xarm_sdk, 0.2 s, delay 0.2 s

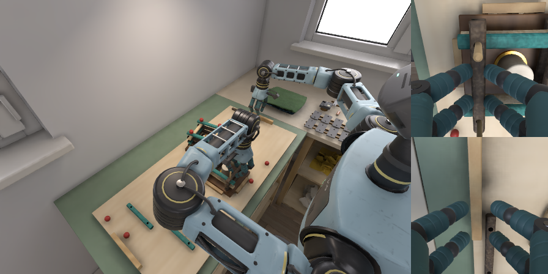R 516 -442 67, 0 0 -100, 0 100 0, 20, tips 19 -18 131, 19 19 131, -19 18 131, -19 -18 131. L 374 -27 96, 0 0 -100, 100 -3 0, 8, tips 18 11 130, 19 -14 131, -19 -13 130, -19 12 131. Base. Camera 174 390 681, 47 -56 -69, -77 -64 -1
right.set_servo_cartesian([515.8, -442.1, 67.0, 179.7, 0.1, 179.9])
right.set_gripper_position(155)
right.move_thumb(18.6, -17.9, 130.8)
right.move_index(18.6, 18.7, 131.3)
right.move_middle(-18.6, 18.2, 131.3)
right.move_ring(-18.6, -18.3, 131.1)
left.set_servo_cartesian([373.7, -27.2, 95.5, 179.9, 0.0, 88.3])
left.set_gripper_position(63)
left.move_thumb(18.5, 10.8, 130.3)
left.move_index(18.6, -13.6, 131.2)
left.move_middle(-18.6, -13.1, 130.2)
left.move_ring(-18.6, 11.6, 130.8)
base.move(0.0, 0.0, 0.0)

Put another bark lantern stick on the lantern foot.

right.set_servo_cartesian([579.6, -427.1, 70.2, 179.8, 0.1, 180.0])
right.set_gripper_position(154)
right.move_index(18.6, 18.8, 131.3)
right.move_middle(-18.6, 18.4, 131.5)
right.move_ring(-18.6, -18.0, 131.0)
left.set_servo_cartesian([374.4, -27.1, 95.2, 179.9, 0.1, 88.3])
left.set_gripper_position(0)
left.move_thumb(18.5, -0.4, 125.3)
left.move_index(18.6, 6.8, 122.1)
left.move_middle(-18.6, 5.3, 121.9)
left.move_ring(-18.6, -7.3, 121.6)
